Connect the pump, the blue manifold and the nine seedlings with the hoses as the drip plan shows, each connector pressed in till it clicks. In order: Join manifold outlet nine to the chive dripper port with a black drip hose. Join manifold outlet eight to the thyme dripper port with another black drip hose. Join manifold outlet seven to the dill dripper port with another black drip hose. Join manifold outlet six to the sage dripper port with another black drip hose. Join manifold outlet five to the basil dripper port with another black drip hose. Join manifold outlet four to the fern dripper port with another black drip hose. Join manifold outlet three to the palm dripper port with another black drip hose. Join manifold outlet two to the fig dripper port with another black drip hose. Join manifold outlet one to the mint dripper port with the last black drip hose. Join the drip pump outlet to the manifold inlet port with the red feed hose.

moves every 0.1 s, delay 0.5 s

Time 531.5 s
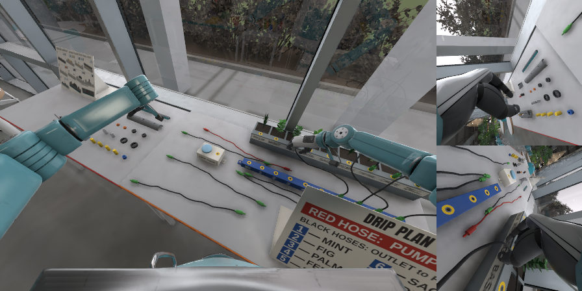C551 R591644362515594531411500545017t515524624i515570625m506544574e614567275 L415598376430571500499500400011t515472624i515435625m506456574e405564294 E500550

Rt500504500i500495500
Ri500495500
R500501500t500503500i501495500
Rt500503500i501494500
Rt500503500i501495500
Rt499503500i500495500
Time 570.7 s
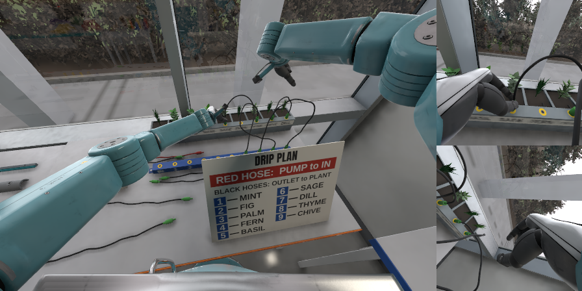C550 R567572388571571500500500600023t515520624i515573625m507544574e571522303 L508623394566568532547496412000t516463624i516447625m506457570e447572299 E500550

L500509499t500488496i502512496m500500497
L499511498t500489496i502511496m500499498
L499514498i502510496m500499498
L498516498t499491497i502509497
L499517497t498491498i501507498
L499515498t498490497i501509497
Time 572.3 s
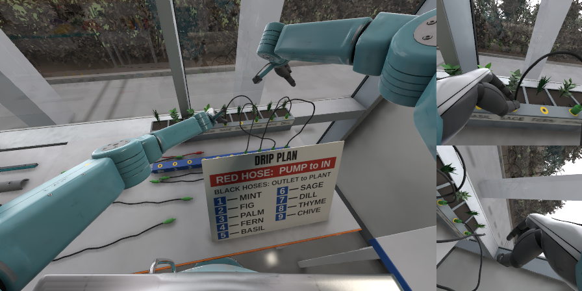C550 R567572388571571500500500600023t515520624i515573625m507544574e571522303 L507625394566567532546497411000t519465624i517448625m506455566e449573299 E500550

R499500500499501499500t500504500i500496500e500507501 L478463493499501504500i499494500m500500502
R498500500t500504500i500496500 L470462490499502506500m500500502e454480505
R498501500499502499500i500496500 L461470489498502508500e453479501
R497500499499502498500t500501500i500498500 L455480489498503509500m500500501e455481497
R496501499498502497500t500505499i500494499m500500498 L450493489497503510500i500501500m500501501e458486493
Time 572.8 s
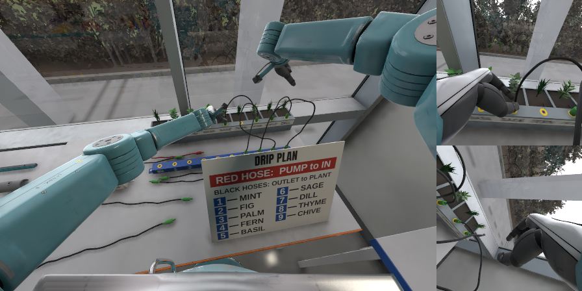C551 R567572388571571500500500600019t515523624i515571625m507544574e570522303 L506620393565569532547497412006t516468624i516439625m506455571e445571299 E500550

R496500500498502497500t500501500i500499500m499500500 L449502490497503511500e462489490
R496500500498502498500t500504499i500496499m500500499 L449508490498504512500m500501501e466492489
R496500499498502498500t500499501i500501501m500500501 L450510490498504512500e468493487
R496500499499502498500t500502500i500497500 L450512489497503512500e471492487
R496500499499502498500t501506498i501493498m500500498 L450512488497503512500
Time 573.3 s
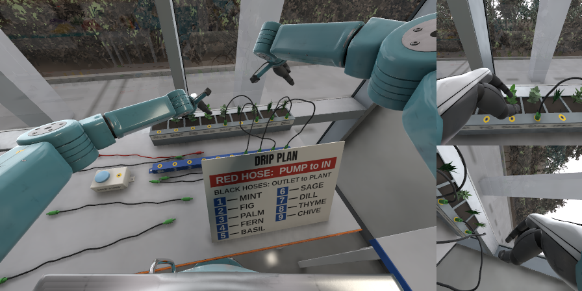C551 R566572388572569497503502600012t515528624i515566625m507544574e568524304 L487605388556578529544501410011t516471624i515435625m506456573e421562301 E500550

R497500499499501498500t500499500i500501500m500500501 L451511487497503513500
R496501499499501498500m500500501 L452511485497503513500
R496501499499501498500 L452512484498503513500
R496500499499501499500 L452513484498504514500e478492484
R495500499499501499500 L453512483497504515500
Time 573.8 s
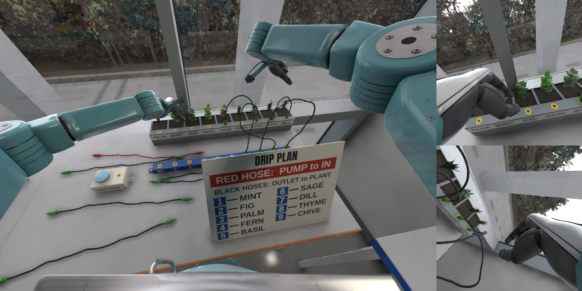C551 R564571387575566492507505600007t515531624i516563625m506544574e562526304 L459610382539589523539506408010t516472624i515436626m506457574e403558295 E500550

R496501499 L454511481497503515500
R496501499 L454512480497503516500
R495501498 L454512479497503516500
R495501498 L455512478497504516500
R495501498 L455512478497504516500e486495483
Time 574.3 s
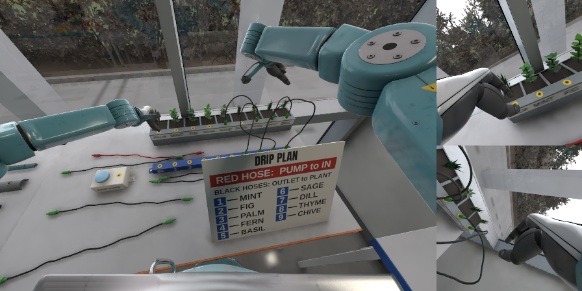C551 R562571387576564489509506599009t515529624i516564625m506544574e558527305 L433617374517597517530512405010t516472624i515436626m506457574e390555286 E500550

R495501499 L455512478496503516500
R494501499 L454511479497503516500
R494500498500499501500 L454511480497503516500
R494500498501499502500 L453511481497503515500
R494500498502499502500 L453510481497503514500
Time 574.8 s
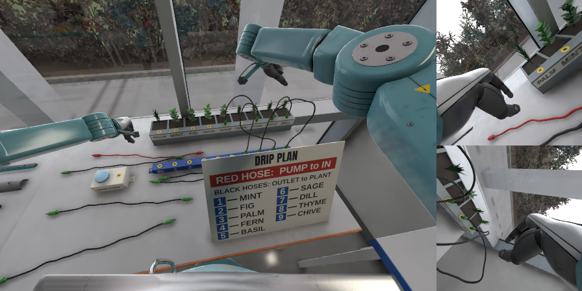C551 R560572386577563489509507599010t515529624i516564625m506544574e556528305 L407623363490599512520514403010t516472624i515436626m506457574e380553276 E500550

R493500498501498502500 L452510482497503514500
R492499498501498502500 L451509483498502513500e493496486
R491499499502498502500 L451508484498502513500
R491499499502498503500 L451508485498502512500
R491499498502498503500 L451509486497503512500
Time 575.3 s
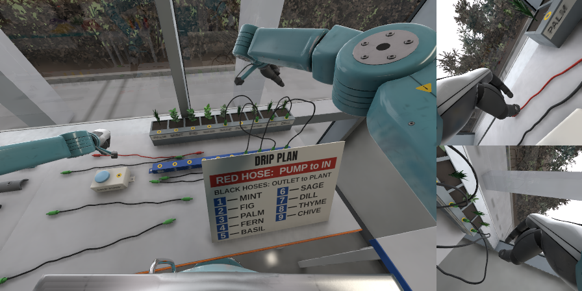C551 R557572385576565490508506599010t515529624i516564625m506544574e556528305 L381628352463592509511514401010t516472624i515436626m506457574e374552267 E500550

R492500498502497503500 L453509487498502511500
R493502499502497503500 L459511488498502510500
R494505500 L469515491498502509500
R496506500501499501500 L478517494499502508500
R498505500 L489512497
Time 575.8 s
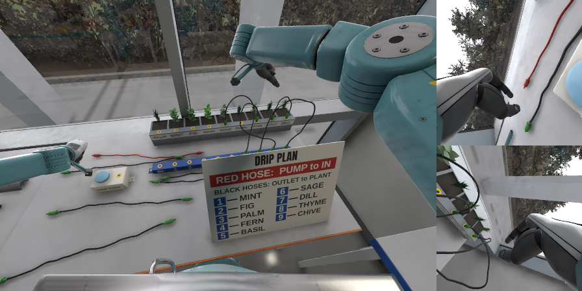C551 R552572385573568495504503600010t515529624i516564625m506544574e558526304 L354633343442581507503511401010t516472624i515436626m506457574e370551259 E500550

L497504499500500502500
hold
L500500500
hold
hold
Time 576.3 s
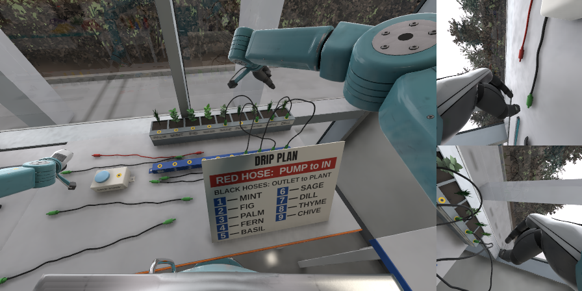C551 R549574384571570500500500600010t515529624i516564625m506544574e560525304 L336639338430571507498508400010t516472624i515436626m506457574e371555258 E500550

L501512499500498500500
L502523499500496500500
L502524499e510513513
L501517500500498500500
L500509500
L500506500
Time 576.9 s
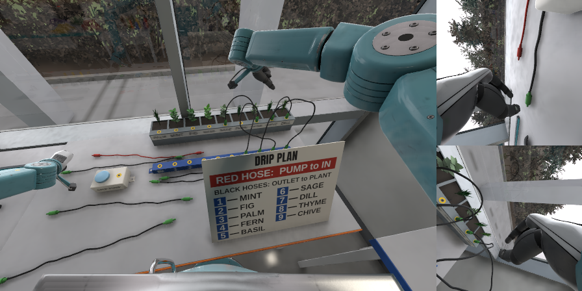C551 R549574384571570500500500600010t515529624i516564625m506544574e560525304 L336640339429570507498508400010t515472624i515436626m506457574e371556259 E500550

R499500500 Lt501500500
hold
Lt503500501
Lt503498501i500503500
Lt503496501i501505500
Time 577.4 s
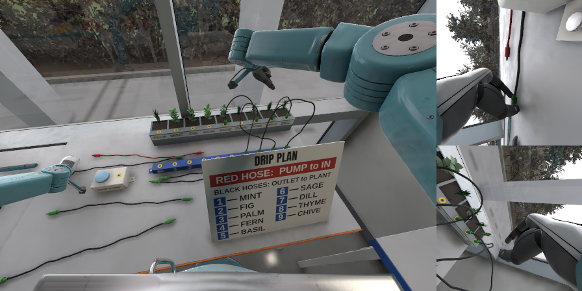C551 R549574384571570500500500600010t515529624i516564625m506544574e560525304 L336649338429570504502508400010t514471624i515436626m506457574e375562264 E500550

Lt503494500i501506500
Lt503493500i501506500
Lt503493500i500506500
Lt503496499i500504499
L500503499t504491497i502509497m500500499
Lt505485495i503514494m500500497
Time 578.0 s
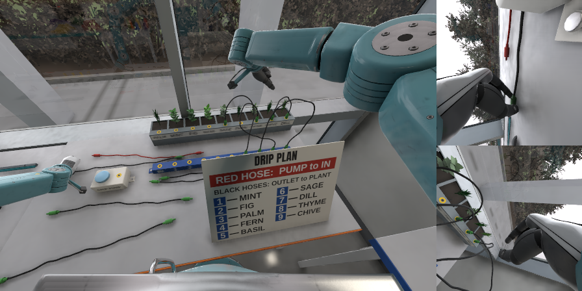C550 R549574384571570500500500600010t515529624i516564625m506544574e560525304 L336649338429570504502508400008t512470625i515438626m506457574e375562264 E500550

Lt504483494i503516493
Lt504483494i503517493m500500497
Lm500500497
Lm500500497
hold
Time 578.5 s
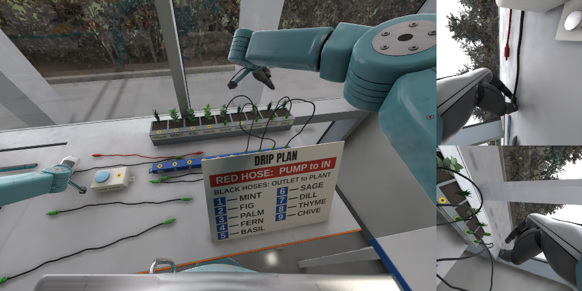C551 R549574384571570500500500600010t515529624i516564625m506544574e560525304 L336649338429570504502508400002t512466625i516441626m506457574e375562264 E500550

L501503499t503484495i502517494m500500497
L499497499t503485495i502516494m500500497
L496487498t503486496i502515495m500500497
L494480498t503488497i502512496m500500497
L494480499t503493498i501508498
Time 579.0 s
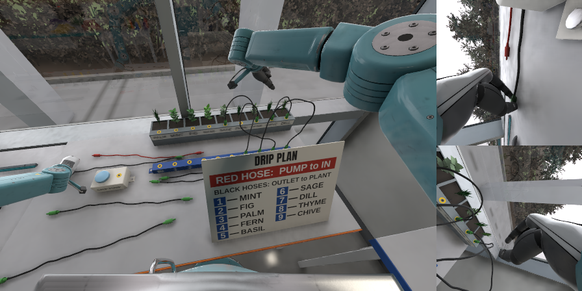C551 R549574384571570500500500600010t515529624i516564625m506544574e560525304 L336649338429570504503509400000t513465624i517442625m506456569e375562264 E500550

L496486500t503493498i501506498m500499499
hold
Lt502493498m500499501
hold
hold
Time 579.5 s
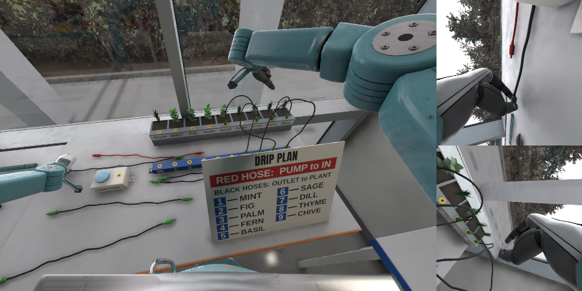C551 R549574384571570500500500600010t515529624i516564625m506544574e560525304 L335645338429570504502508400001t513465624i516442626m507456565e373559262 E500550

hold
hold
hold
Lt501493498m500501501
L501500500
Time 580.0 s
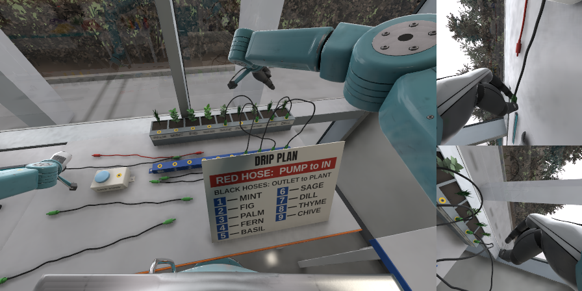C551 R549574384571570500500500600010t515529624i516564625m506544574e560525304 L334641338429570504502508400002t513466625i516442626m507455564e372557260 E500550

B500501500
L502500501 B500502501
L503500501 B500502501
L504500502500501500500 B500503501
L505499502 B500503501
L505500502 B500504501
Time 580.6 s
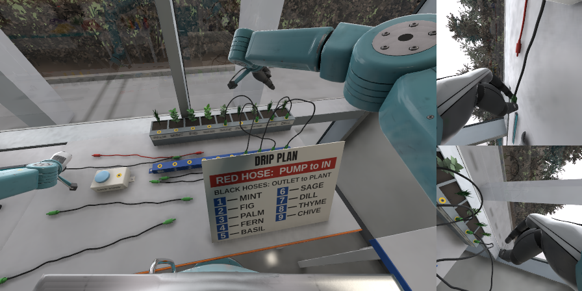C551 R549574384571570500500500600010t515529624i516564625m506544574e560525304 L334641338429570504502508400002t513466624i516442626m507456565e372557260 E500550

L506500502 B500504502
L507500502 B499505502
L508500503 B499506502
L508500503500501500500 B500506502
L508500503 B500507502
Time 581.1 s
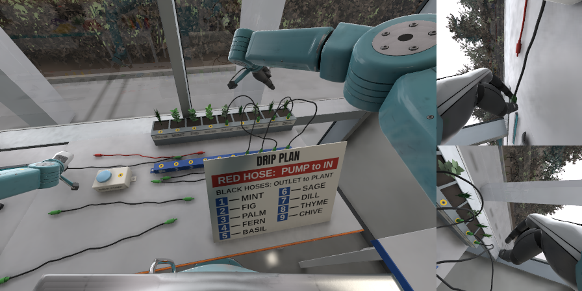C551 R549574384571570500500500600010t515529624i516564625m506544574e560525304 L336641338429570504501508400002t513466624i516442626m507456566e372557260 E500550

L510500504 B500507503
L511500504 B500508503
L511500503500501500500 B499508503
L512500504 B499509503
L513500504 B500509503
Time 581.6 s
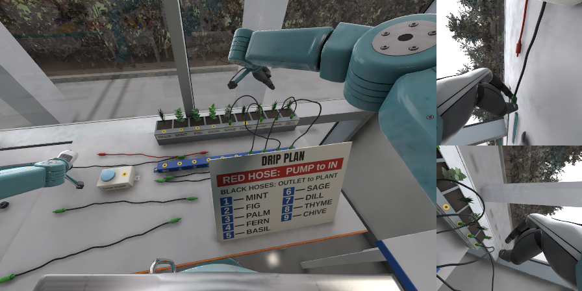C550 R549574384571570500500500600010t515529624i516564625m506544574e560525304 L340641340429570505501508400002t513466624i516442626m507456566e373557261 E500550

L514500505500501500500 B500510504
L515501505 B499510504
L515500504e503499506 B499511504
L515500504500501500500e503498507 B499511504
L516500505 B500512504
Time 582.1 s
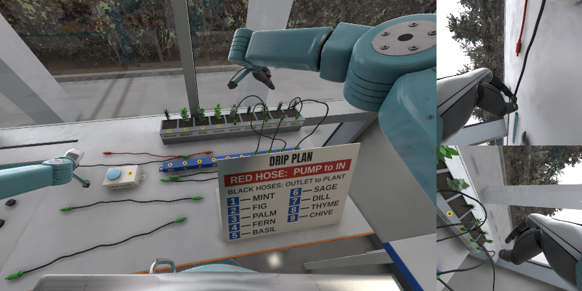C551 R549574384571570500500500600010t515529624i516564625m506544574e560525304 L345641342429570506500508400002t513466624i516442626m507456566e373558262 E500550

L517501506500501500500 B500512504
L517500506 B499512504
L518500505500501500500 B499513505
L519500505 B499514505
L518501505500501499500 B499514505
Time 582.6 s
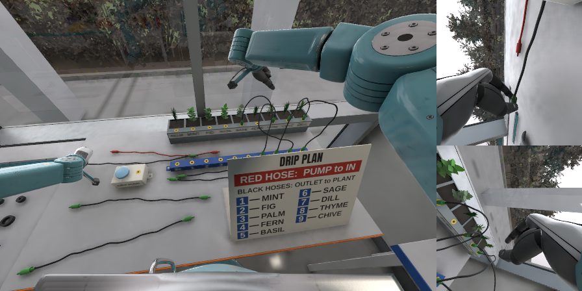C550 R549574384571570500500500600010t515529624i516564625m506544574e560525304 L353641344429570507498508400002t513466624i516442626m507456566e375558265 E500550

L519501506 B500514505
L521500506500501500500 B500514505
L521500506500502501500 B499514505
L521500505 B499515506
L521499505500501500500 B499516506
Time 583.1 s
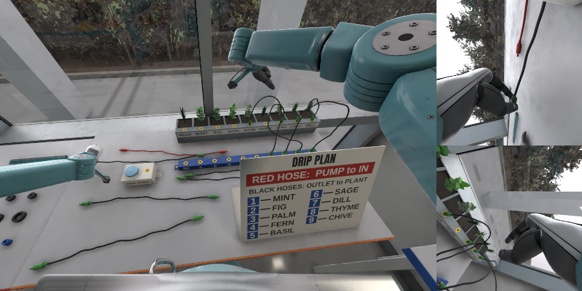C551 R549574384571570500500500600010t515529624i516564625m506544574e560525304 L363641347429570508497508400002t513466624i516442626m507456566e377559268 E500550

L522500506e508500511 B499516505
L522500507500501500500 B499515505
L523500506500502500500 B499516506
L523500505 B499516506
L522500505500501500500 B499516506
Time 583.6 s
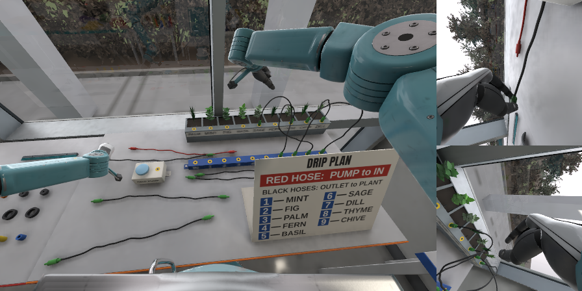C551 R549574384571570500500500600010t515529624i516564625m506544574e560525304 L373641350429570510494508400002t513466624i516442626m507456566e379561272 E500550

L523500506500501500500 B499517506
L525500506 B500517506
L524500505500501500500 B500517506
L524500505500502500500e511501511 B499517506
L524500505 B499517506
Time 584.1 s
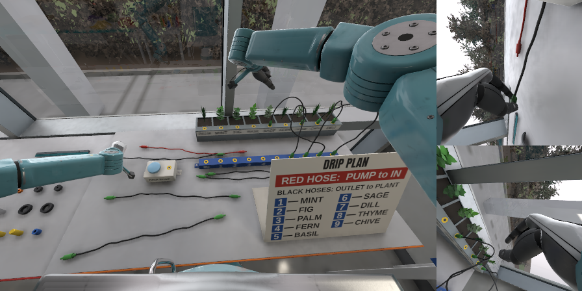C551 R549574384571570500500500600010t515529624i516564625m506544574e560525304 L385641353430570511492508401002t513466624i516442626m507456566e384562277 E500550

L524500505500501500500 B499517506
L524500506500501500500 B499517506
L525500506500502500500 B499517507
L524500505 B499517507
L524500504500501500500 B499517506
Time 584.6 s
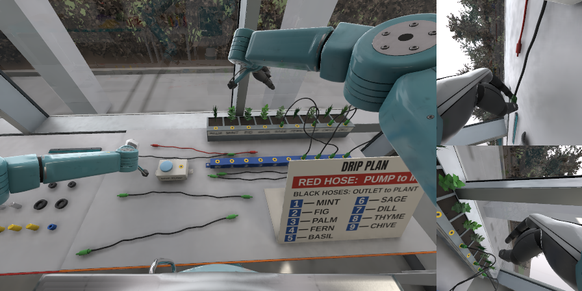C551 R549574384571570500500500600010t515529624i516564625m506544574e560525304 L398641356430570513490508401002t513466624i516442626m507456566e390564282 E500550

L524500504500501500500 B499517506
L525500505500502500500e516502510 B499517506
L525500504 B499517506
L524500504500501500500 B499517506
L524500504500501500500 B499517506
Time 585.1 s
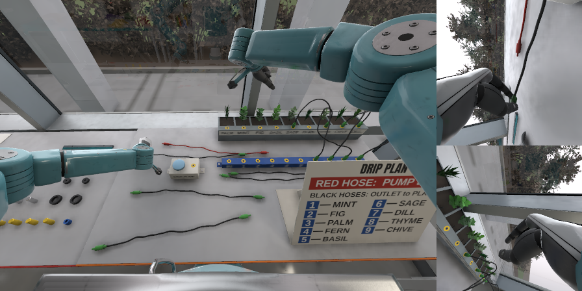C551 R549574384571570500500500600010t515529624i516564625m506544574e560525304 L411641359430570515487508401002t513466624i516442626m507456566e397567287 E500550

L524500504500502500500 B499517506
L523500504 B499516506
L523500504500501500500 B499516506
L524500503500501500500e517501507 B500516506
L523500503500501500500 B500516506
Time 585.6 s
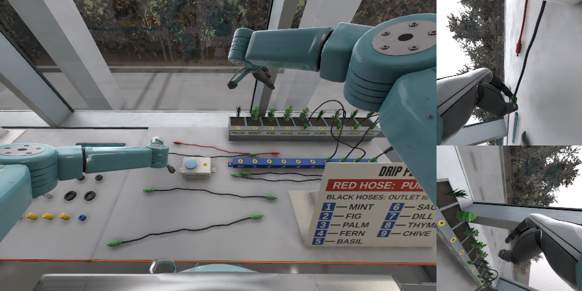C551 R549574384571570500500500600010t515529624i516564625m506544574e560525304 L424641361431570516485508401002t513466624i516442626m507456566e405569291 E500550

L522500504500501500500 B499516505
L522500503500502500500 B499515505
L522499502 B499515506
L522500503 B499515506
L521500503500501500500 B499514505
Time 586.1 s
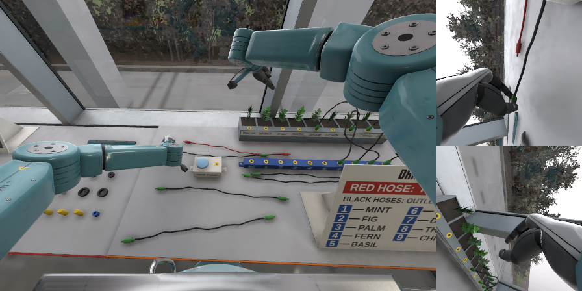C551 R549574384571570500500500600010t515529624i516564625m506544574e560525304 L437641363431570518483508402002t513466624i516442626m507456566e414571295 E500550

L520500502 B499514505
L520499502500502500500 B499514505
L520500502e517499503 B500514505
L519500502 B500513505
L518500503500501500500 B499512504
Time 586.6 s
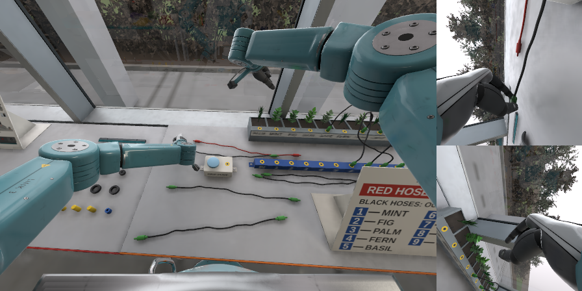C551 R549574384571570500500500600010t515529624i516564625m506544574e560525304 L448641364432570519481508402002t513466624i516442626m507456566e423572297 E500550

L518500502 B499512504
L518499501 B499512504
L516500501500501499500 B500512504
L515500501 B500511504
L516500502500501500500 B499510504
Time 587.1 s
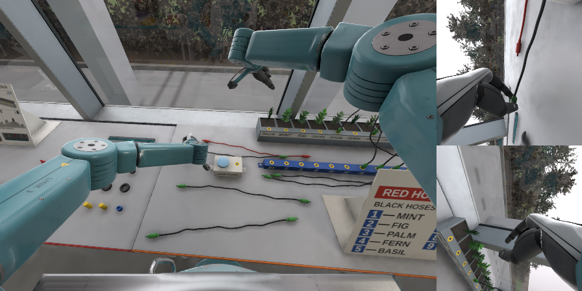C551 R549574384571570500500500600010t515529624i516564625m506544574e560525304 L459641366432570520479508403002t513466624i516442626m507456566e432573298 E500550

L515500501 B499510504
L514500500500501500500 B500510504
L513500501 B500509503
L512500502500501500500 B500508503
L513500501 B499508503
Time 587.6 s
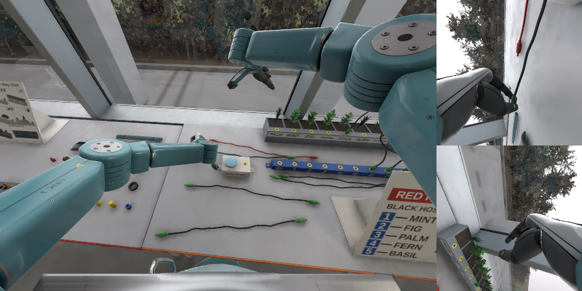C551 R549574384571570500500500600010t515529624i516564625m506544574e560525304 L468641366433571521477508403002t513466624i516442626m507456566e439574298 E500550

L511500501 B499508503
L509500500501501500500 B500507502
L509500501 B500506502
L509500501500501500500 B500506502
L508500500 B500505502
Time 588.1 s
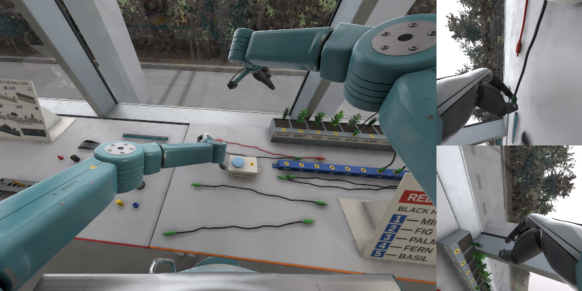C551 R549574384571570500500500600010t515529624i516564625m506544574e560525304 L475641367433571522476507403002t513466624i516442626m507456566e447575297 E500550

L506500500t500493498 B500505502
L506500500 B499504502
L505500500 B499503501
L505500500 B500503501
L504500500
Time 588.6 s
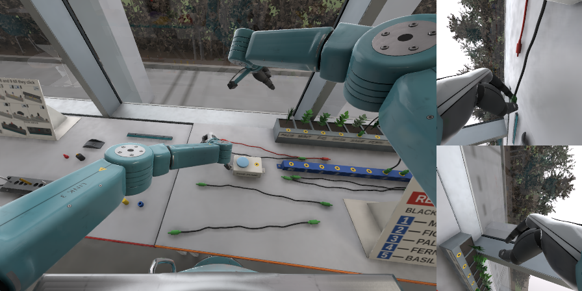C551 R549574384571570500500500600010t515529624i516564625m506544574e560525304 L480641367433570523475508404002t513466624i516442626m507456566e452575296 E500550

L502500501 B500502501
L502500500
hold
Lt502494499
hold
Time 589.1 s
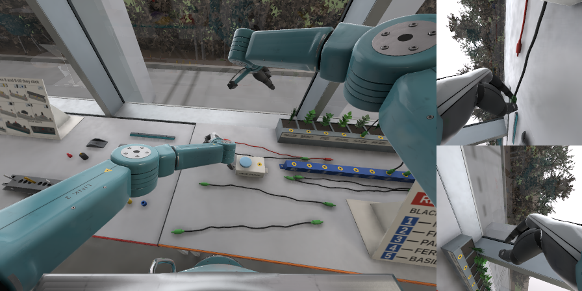C550 R549574384571570500500500600010t515529624i516564625m506544574e560525304 L484641368433571524475508404002t512466624i516442626m507456566e455576296 E500550

hold
hold
hold
hold
R496513494501501500500 L485496500501501500500e478503503
